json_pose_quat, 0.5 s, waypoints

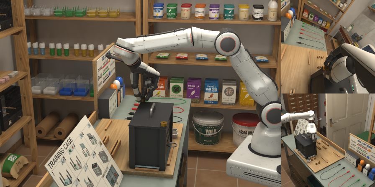R 619 132 244, 1 0 -100, -16 -99 0, 16, tips 22 48 175, 34 86 177, 8 85 177, -15 61 79, -32 60 72. Base. Camera -323 1701 889, 49 -81 -32, -86 -52 -1
{"arm": {"position": [0.619, 0.132, 0.244], "rotation": [0.001, 0.997, -0.082, 0.005], "gripper": 0.016, "thumb": [0.022, 0.048, 0.175], "index": [0.034, 0.086, 0.177], "middle": [0.008, 0.085, 0.177], "ring": [-0.015, 0.061, 0.079], "little": [-0.032, 0.060, 0.072]}, "base": [0.000, 0.000, 0.000]}

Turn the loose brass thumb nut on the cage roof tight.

{"arm": {"rotation": [-0.001, 0.993, -0.117, 0.001], "gripper": 0.025, "thumb": [0.022, 0.044, 0.176], "index": [0.033, 0.091, 0.178], "middle": [0.008, 0.089, 0.177], "ring": [-0.015, 0.060, 0.079], "little": [-0.031, 0.060, 0.072]}}
